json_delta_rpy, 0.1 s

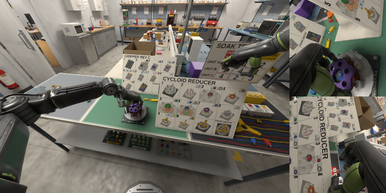R 480 -380 1200, 16 -20 -97, 74 67 -1, 24, tips 17 20 106, 16 74 108, 6 43 74, -10 41 66, -21 39 60. L 508 59 957, 6 1 -100, -48 88 -3, 51, tips 15 1 125, 15 -86 125, 6 -45 62, -10 -43 56, -22 -42 51. Base. Head 0 41. Camera 107 -2 1401, 75 0 -66, 0 -100 0

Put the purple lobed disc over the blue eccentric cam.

{"left": {"position": {"x": 0.6, "y": -0.9, "z": -1.5}, "grip": 0.37}}
